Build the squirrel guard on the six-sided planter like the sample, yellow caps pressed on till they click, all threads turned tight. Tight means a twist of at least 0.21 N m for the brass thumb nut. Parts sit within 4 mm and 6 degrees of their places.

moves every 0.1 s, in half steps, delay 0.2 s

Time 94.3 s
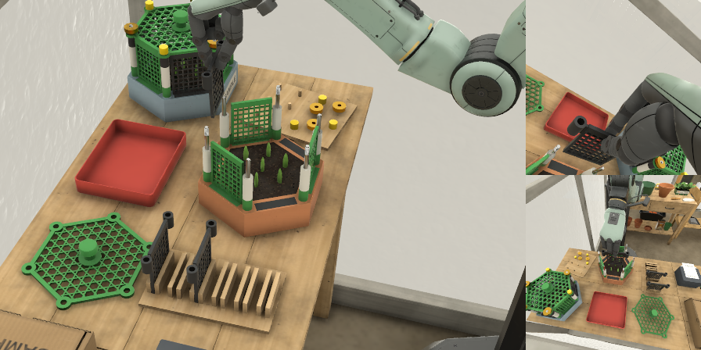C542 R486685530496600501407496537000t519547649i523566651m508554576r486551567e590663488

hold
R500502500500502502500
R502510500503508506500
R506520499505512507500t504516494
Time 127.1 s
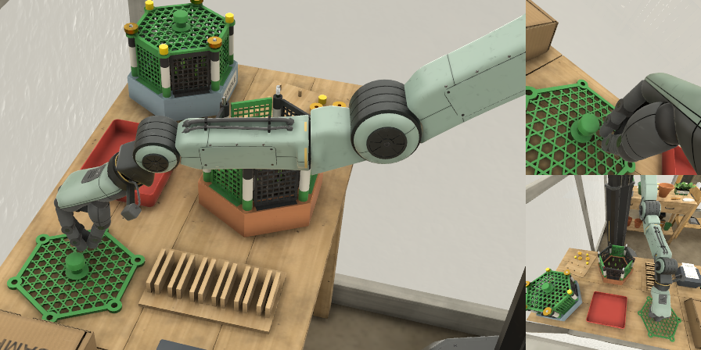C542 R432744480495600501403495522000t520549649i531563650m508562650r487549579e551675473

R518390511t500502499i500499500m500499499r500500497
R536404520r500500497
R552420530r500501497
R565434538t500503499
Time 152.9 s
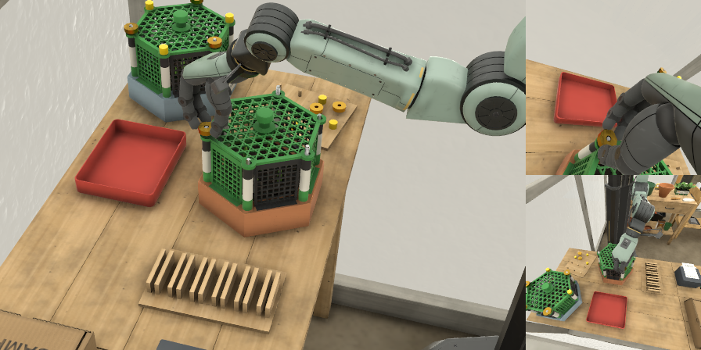C542 R483711518499600499434500575020t520535648i531576650m508572649r486552567e591665479

R500500500500570500500
R500500500500572498500
R500500498500574498500
R500500500500574498500t500512497i499493498m500496499
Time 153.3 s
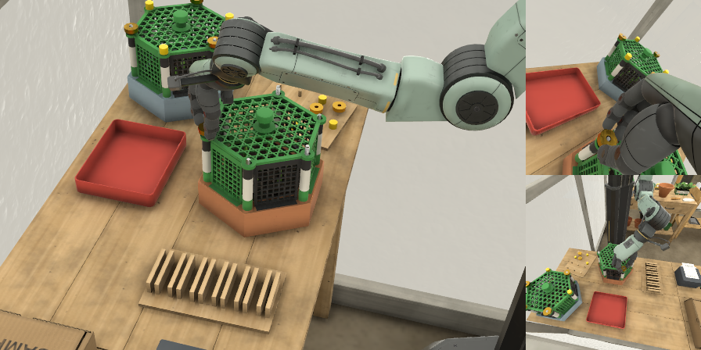C542 R483711518498600500480500598020t521535648i531576650m508572649r486552567e581660477

R500500500500568498500
R500500500500562498500
R502500500500550500500
R502500500500538500500
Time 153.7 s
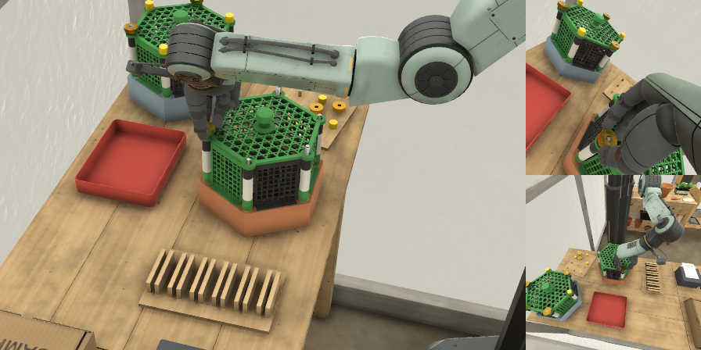C542 R483711517498600501534499594020t519535648i531576650m508572649r486552567e565649477

R502500500498524500500
hold
hold
R502500500500498498500t502511497i499494498
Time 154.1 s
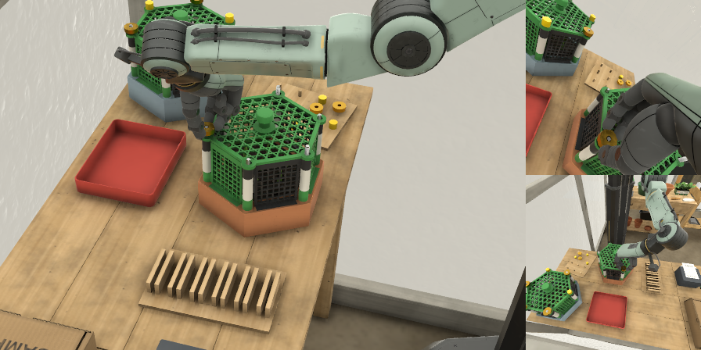C542 R483711517498600502556500583020t519535648i531576650m508572650r486552567e554638478

R502500500500496498500t501505499i500497499m500498499
R500502500500488498500t499500500i500501500m500501500
R500502500500476498500
R498504500500458498500t500499500i500501500m500501500
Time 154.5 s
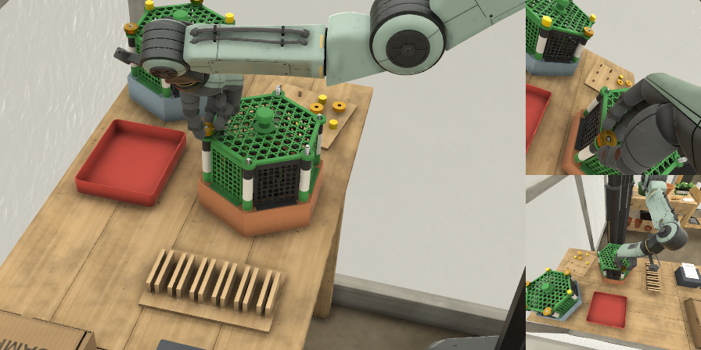C542 R483711517500600501555499584021t520534649i531576650m508572649r486552567e554638478

R496504499502442500500i500501500m500501500
R498502498502434500500t500498500i500502500m500502500
R498502500500430500500t500495500i500505500m500507500r500499502
R498502500500428502500i500505500m500511500r500498506
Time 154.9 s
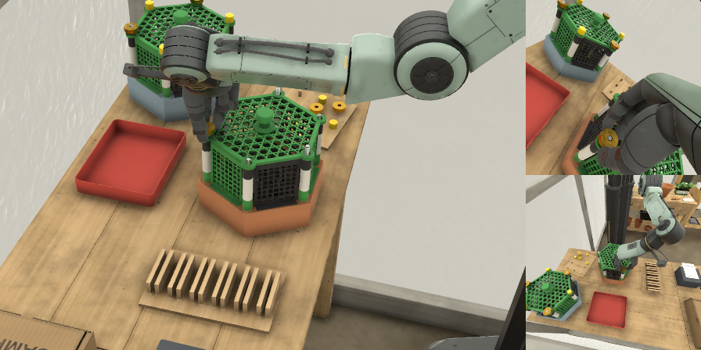C542 R483711517501600502523498597024t520533649i531578650m507574650r486552567e563647477

R500500500500428502500t500498500m501510500r500499506
R502500500500428502500m501504500r500499507
R502498500500430502500i499500500r500499506
R502498500500432502500m500498500r500498505
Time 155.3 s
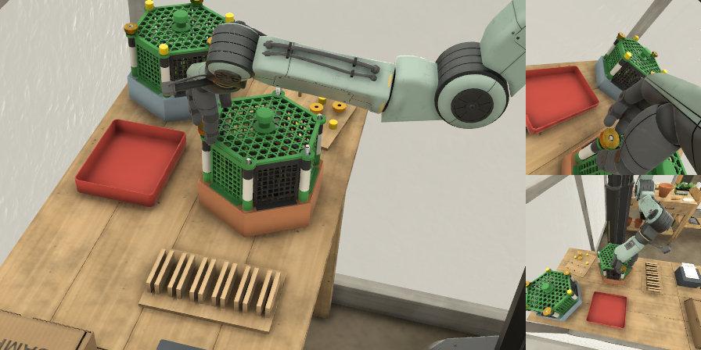C542 R482712517500600502469498595036t519529649i531583650m508585650r486550573e579659476

R500500500500436502500r500499503
R500500500498438502500
R500500500498440502500
R500500502500442500500
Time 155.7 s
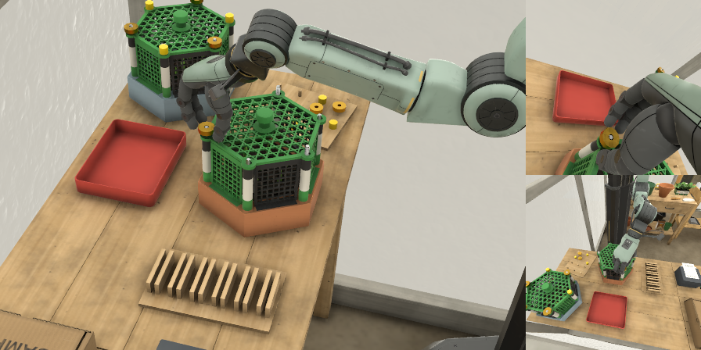C542 R483712517499600502426498567035t519529649i530583650m508583650r487548579e591665479

R500498502500442500500
R500498500498442502500
R500500500498442502500
R500498502498442500500
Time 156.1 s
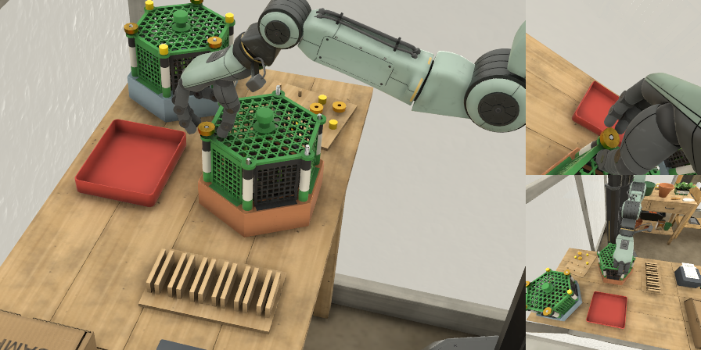C542 R483712517499600501404499528035t519529649i530583650m508583650r487549579e594666483

R500500502498442500500
R498500502500438500500
R500500500500436498500
R500498500498434498500
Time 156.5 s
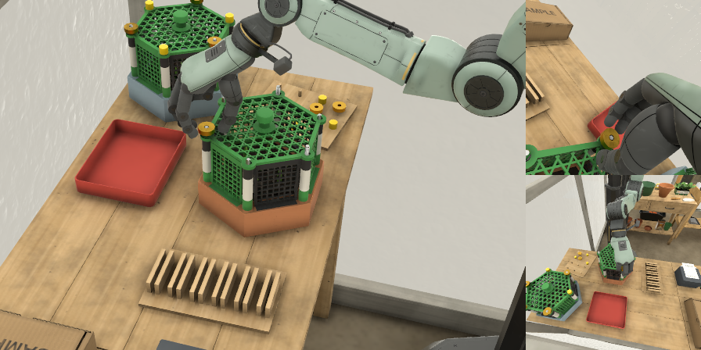C542 R483712518498600500401498483035t519529649i530583650m508583650r487549579e591663489

R500500502498430500500
R498498502500428500500
R498498500500434498500
R500498500500442498500
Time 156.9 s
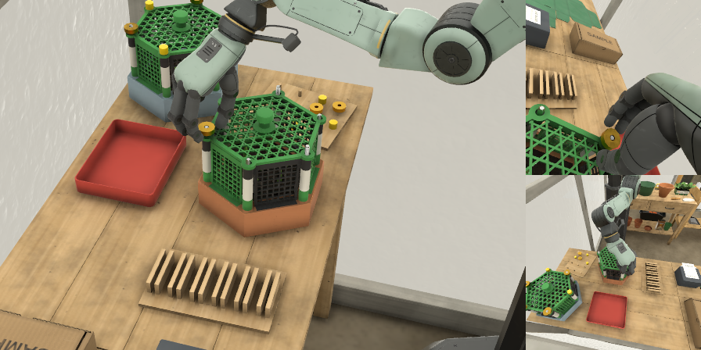C542 R483712518498600499424498436035t519529649i530583650m508583650r487549579e580655498

R500500500500448498500
R500498500500458500500
R500498500500470500500
R500500500500484498500
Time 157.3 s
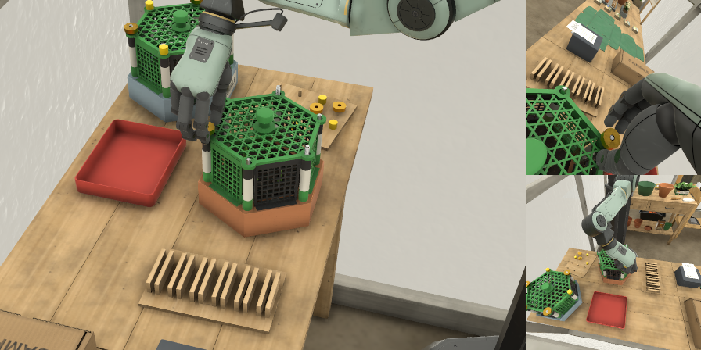C542 R482712518499600499458499409035t519529649i530583650m508583650r487549579e566641506

R500498500
hold
hold
Rt500503500i500498500m500498500
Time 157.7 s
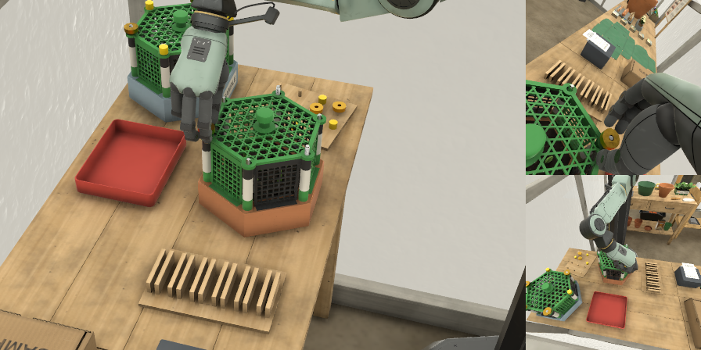C542 R483712518500600499468499405035t519529649i530583650m508583650r487549579e560634509

R498500500t500505500i500496500m500495500
Rt500505500i500495500
Rt500505500i500495500m500495500
R502500498500504500500t500504500i500495500m500495500
R502500498500508500500t500505498i500498499m500498499
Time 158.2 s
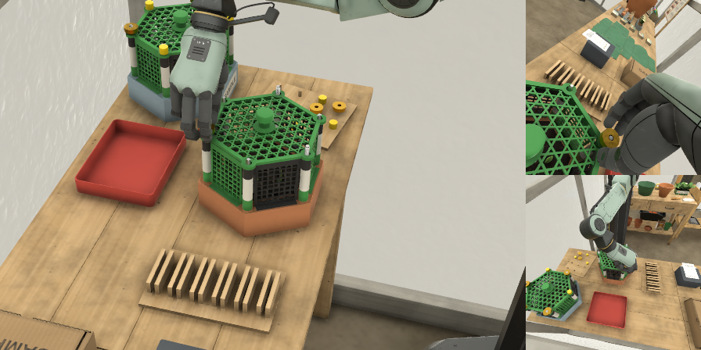C542 R482712518500600499468499405027t520533649i530579650m508579650r487549579e560634509

R500500500500516502500t501511496i499496498m500497498r500500497
R500500500500528502500t502516495i499495498m500495497
R502498500500542500500t502512497i499495499m500496499r500500496
R502498498498552500500t502515496i499493498m499495498r500500497
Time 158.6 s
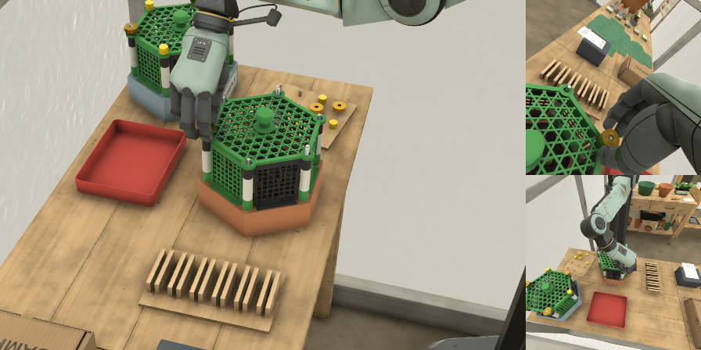C542 R482712518499600499461499408022t519536648i531577649m508576649r487549579e563638507

R500498498498558500500t503516495i499492497m499493497r500500497
R500498498500566500500t503518494i499491497r500500497
R500498498502570502500t503519495i499490498m500492498r500501497
R500498498502570502500r500501497
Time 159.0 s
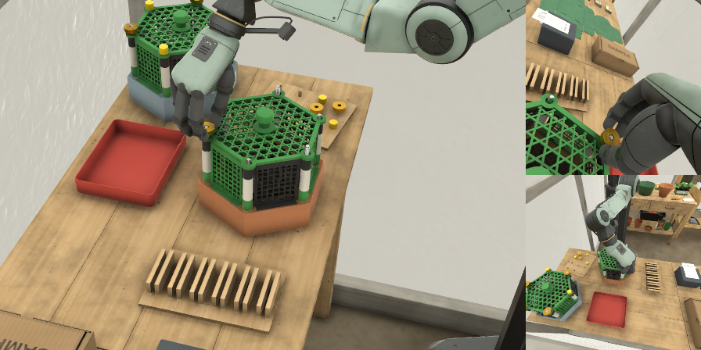C542 R483712518499600498430498429020t519537648i531576649m508576649r487549574e575651501

R500498498500568502500r500501497
R500498498500566502500t503517495i498491497m500493497r500501497
R500500498502562500500t503514496i498493498m500495498
R498500498502560500500t503511497i498495498m500496498r500501498
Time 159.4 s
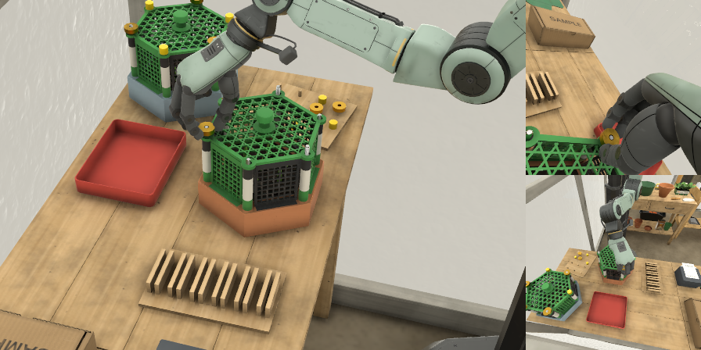C542 R483712518498600499403498475019t519537648i531576650m508575649r487550570e588661492

R500498498502558500500t502509498m500497499r500501499
R500498498502558500500
R498500498500558500500
R498498498500558500500
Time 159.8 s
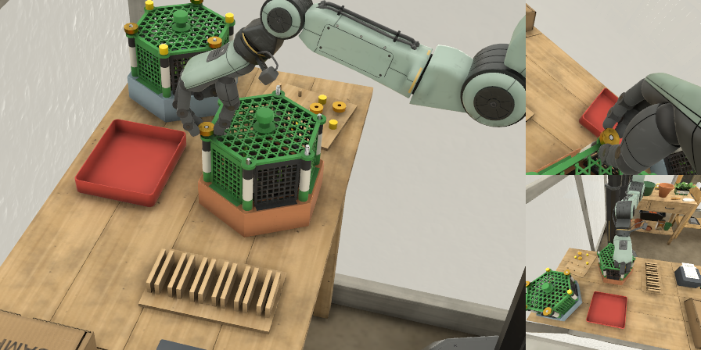C542 R483712518498600500402498522020t520537648i531577650m508576649r486551568e594665484

R498498498502558500500
R498500498502560498500
R498500498502562498500
R498500498502564498500
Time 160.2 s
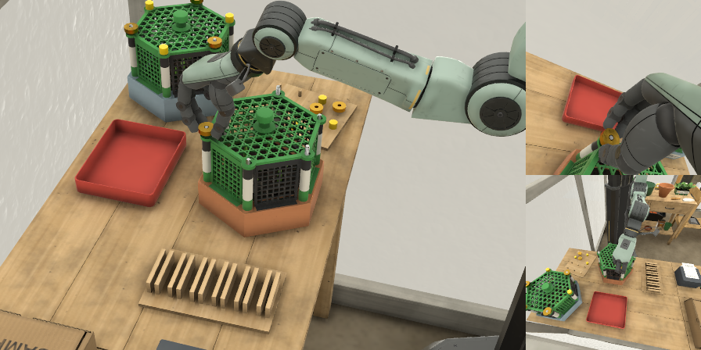C542 R483712517498600500422498562021t519537648i530577650m508576649r486551567e593666480

R498500500502568498500
R498500500502570498500
R498500500502572498500
R498500500500572498500
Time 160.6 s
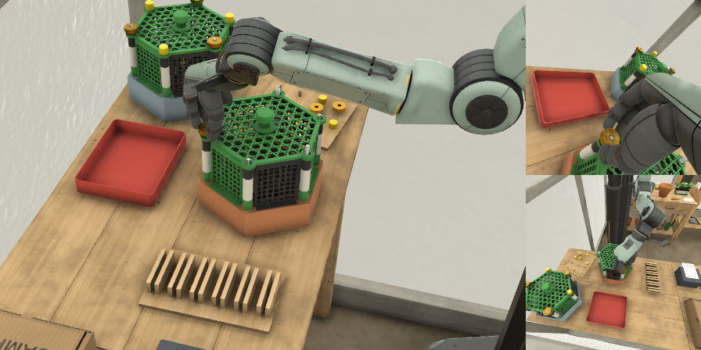C542 R482712517499600501461499592021t519537648i530577650m508576649r486551567e584662477

R498500500500570498500
R500500500501564496500
R500500500499556496500
R498500500500550498500
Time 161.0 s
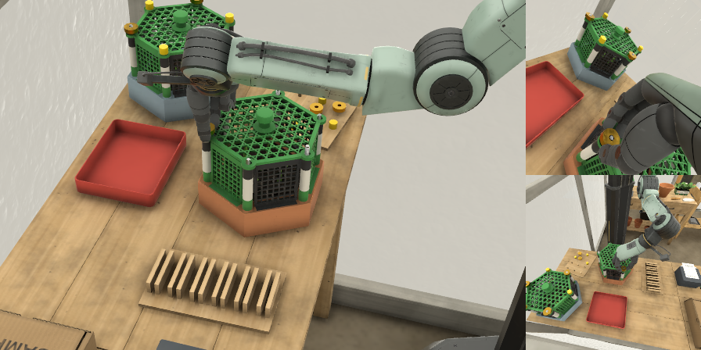C542 R482712517499600501514499599020t519536648i530577649m508576649r486551567e568652476

R500500500500544498500
R500500500500536498500
R500498500500524498500
hold
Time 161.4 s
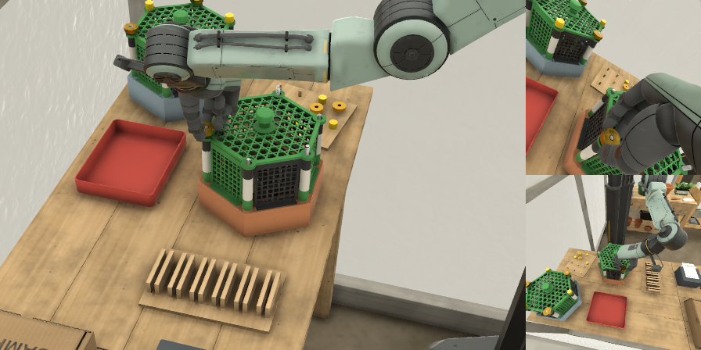C542 R482712517500600502551498586020t519537648i530577649m508576649r486551567e554638478

hold
hold
hold
Rt501505498i500497499m500498499
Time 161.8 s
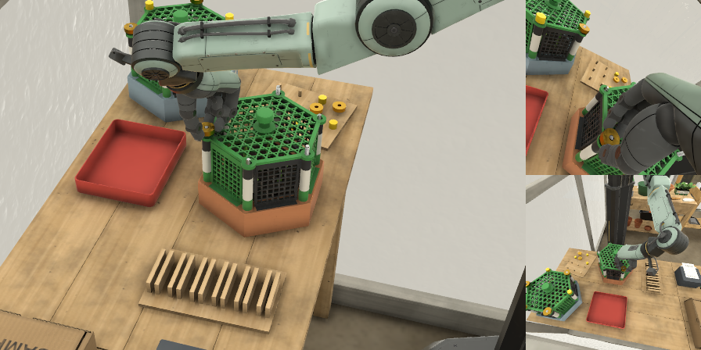C542 R482712517501600502560498580021t519537648i530577650m508576649r486551567e549631479

R500500500500498500500t499500500i500499500m500500501
R502500500500490500500t500499500i500501500m500501500
R502500500500480500500m500501500
R500500500500468500500t500499500i500501500m500501500
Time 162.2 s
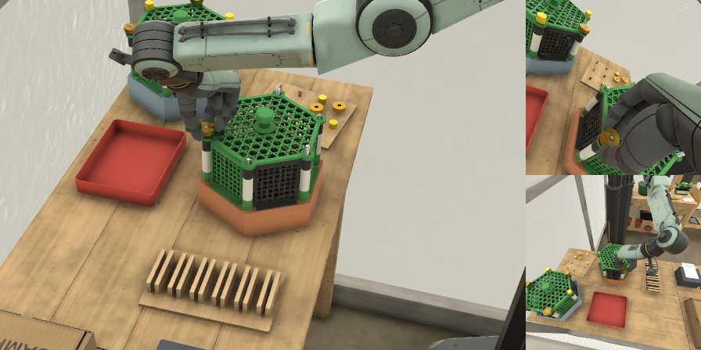C542 R482712517501600502560498580022t519536648i531577650m508576649r486551567e549631479

R500500500500460500500i500502500m500502500
R502500500500452502500t500495500i500505500m500505500r500500501
R502500500500442502500t500494500m500506500r500498506
R502500500500436500500r500499506
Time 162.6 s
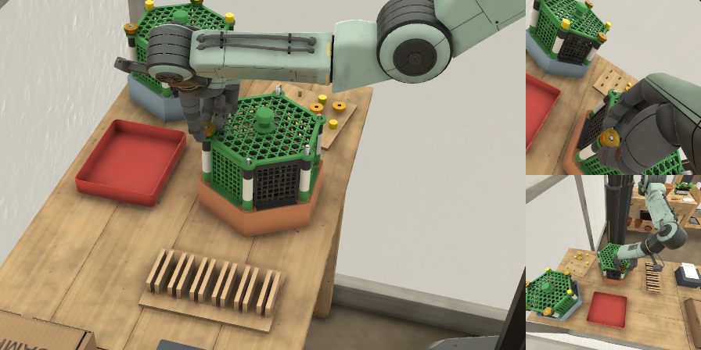C542 R482712517501600501540498592025t519534649i531579650m508578650r486551567e558642477

R502500500500432500500t500498500m500502500r500499507
R502502500500428502500r500499506
R500502500500428502500r500499505
R500500500500430502500r500499503
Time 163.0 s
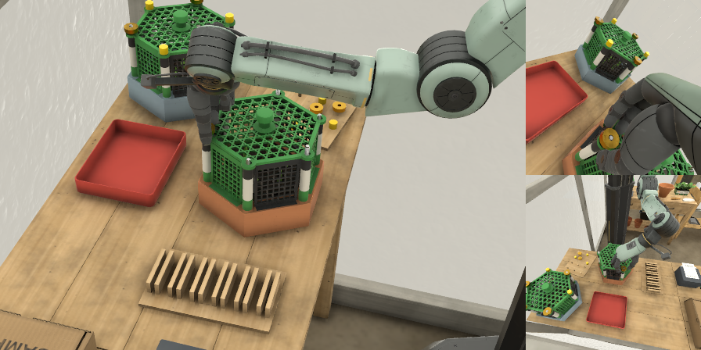C542 R482712517501600501493499600036t519529649i531583650m508584650r486550574e574656476

R500500502500434502500
R502500502500436502500r500500501
R500500500500438502500
R500502500498442500500
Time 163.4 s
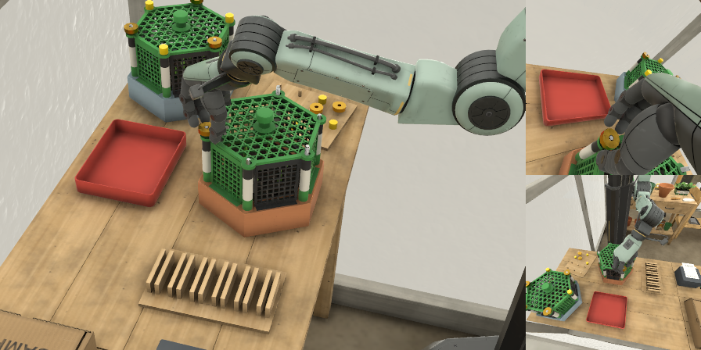C542 R483712517499600502442498582036t519528649i531583650m508584650r487548579e588664478

R500502500498444500500
R500500502500444500500
R500500502500444500500
R500500502498444500500
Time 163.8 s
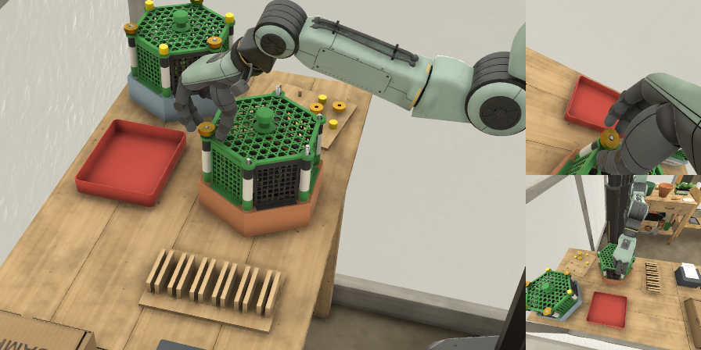C542 R483712517499600501412498547036t519528649i531583650m508584650r487549580e594666481

R498500502498444500500
R500502500498442500500
R500502500498440500500
R500500502498438498500
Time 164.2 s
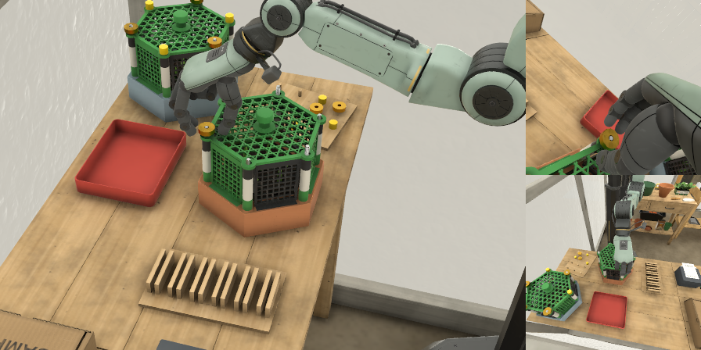C542 R483712518498600501400498506036t519528649i531583650m508584650r487549580e592664486

R498498502500434498500
R498500500500432500500
R500500500498430500500
R500500500498432498500
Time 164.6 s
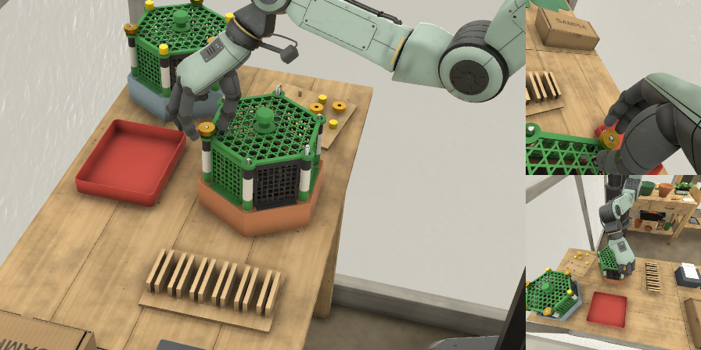C542 R483712518498600500409498458036t519528649i531583650m508584650r487549580e585659494

R500500502500440498500
R500500502500446498500
R500498500500454498500
R500498498500464500500
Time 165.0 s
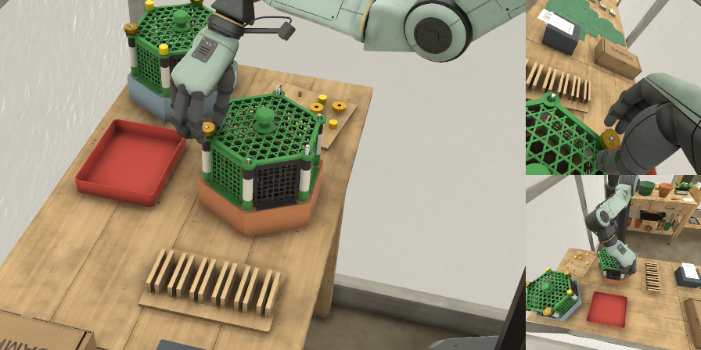C542 R482712518498600499441498419036t519528649i531583650m508584650r487549580e571647504

R500498498500476500500
R500498500500488500500
hold
hold
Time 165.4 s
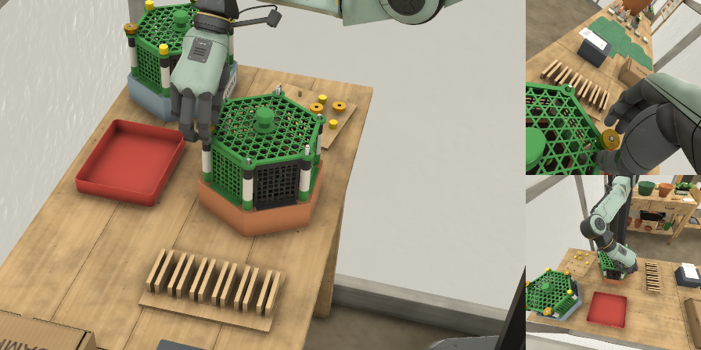C542 R482712518499600498466498406036t519528649i531583650m508584650r487549580e561635508

Rt500502500i500499500m501498500
R500500502t500505500i500496500m501495500
Rm500495500
Rt500505500i500496500m500495500
R502500500500504498500t500504500i500496500m500495500
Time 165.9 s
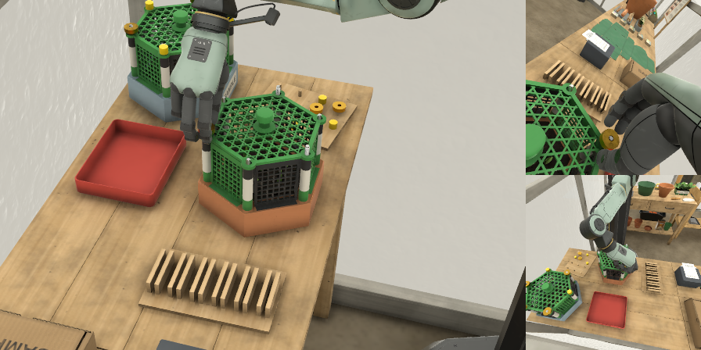C542 R482712518499600498468498405032t519530649i531582650m508582650r487549580e561634509

R502500500500508500500t500504500i500496500
R500500500500516500500t501504499i500499500m500498499
R500502500500528500500t502513496i499496498m499494497r500500497
R502502500500542500500t502519494i499493498m499491496
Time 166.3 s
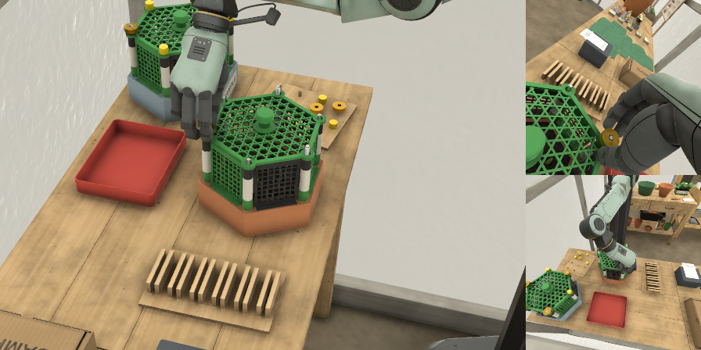C542 R482712518499600498465498406023t519534649i531577650m509577650r487549580e562636508

R502500498500550500500t502516495i499494498r500500496
R502500498500556500500t502516495i499492498m500491496r500500497
R502500498500564500500m500491497r500500497
R500500498502570502500t502515496i499493498r500500497
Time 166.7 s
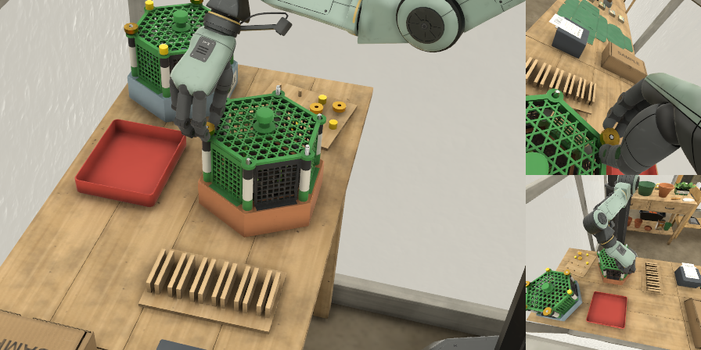C542 R482712518499600498439498421020t519537648i531576649m508577650r487549576e572647504

R500498498502570502500r500501497
R502498498500568500500t503515496r500501497
R500500498500564500500
R500500498502562502500t503513497i499495499m500492497r500501497
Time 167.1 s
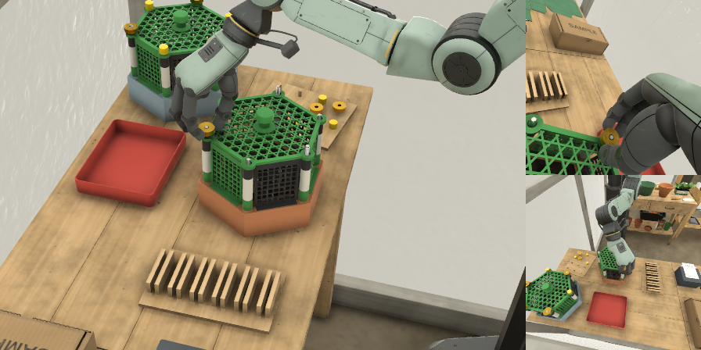C542 R483712518499600499408498461020t519537648i531576649m508576650r487549572e585659494

R500498498502560502500r500501497
R500500498500558500500t502512497
R500500498500558500500m499493498r500501498
R500500498502560500500t502511497i499496499
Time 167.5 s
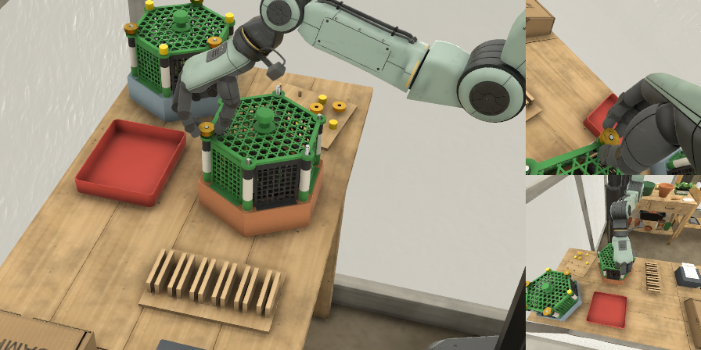C542 R483712518498600500400498509020t519537648i531576650m508576650r486551569e593665486

R498500498502558498500t502510498m500494498
R498500498502558498500t502509498
R498500498502560500500i499496499m500495498
R498500498502560500500t502508498i499497499
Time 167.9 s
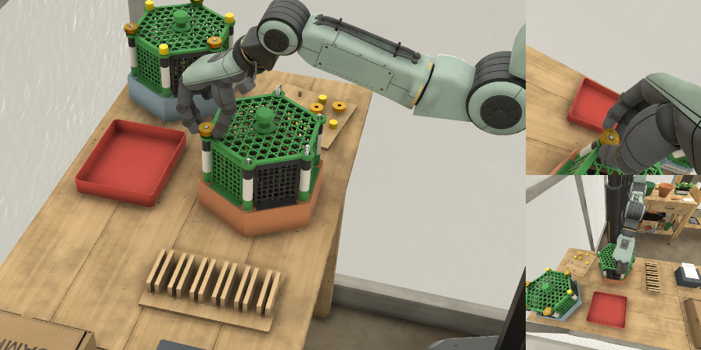C542 R483712518498600500414498552020t519536648i531576650m508576650r486552567e594666481

R498500498502564498500m500496498
R498500500500568498500
R498500500500570498500
R498500500502574498500t502509497m500495498
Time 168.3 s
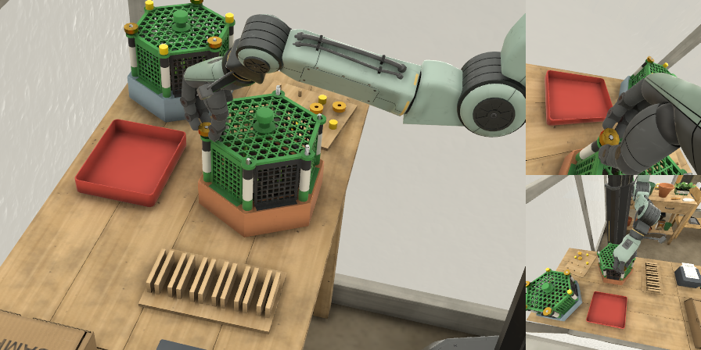C542 R483712517498600501448498585021t519536649i531576650m508576650r486552567e587663478

R498500500501574496500t502511497i499496499
R498500500499568496500
R498500500500564498500t503513497i499495499m500494498
R498500500500558498500t503514497
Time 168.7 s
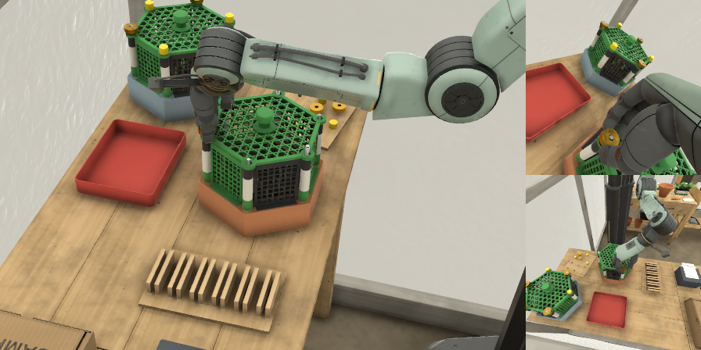C542 R483712517499600502500499600021t519536648i531576649m508576649r486552567e573655476

R498500500500550498500t503514496
R498500502500542498500
R498500502500536498500t503512497
R500500502498526498500
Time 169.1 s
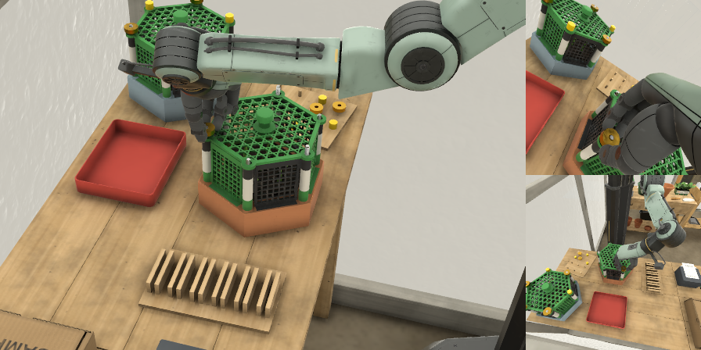C542 R482712517499600502543498590020t519536648i531576650m508576650r486552567e557642477

R500500502498512498500
Rt504511497i499496499
R500500500500500498500
Rm500495498
